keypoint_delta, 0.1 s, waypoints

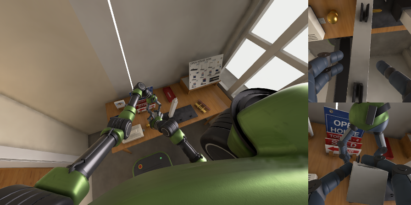R 1 694 334, -9 57 82, 87 -35 34, 18, tips 0 -18 144, 12 11 146, -12 23 146. L 4 778 401, 21 85 -48, 97 -13 19, 53, tips 0 36 145, 12 -34 146, -12 -34 146. Base. Camera 1723, 0 85 53, 100 0 0

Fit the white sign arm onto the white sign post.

R500499501515496505488507494t500520492i500498500m500467483 L502511493505499501497500500t500500500i500500500m500500500 B500500500
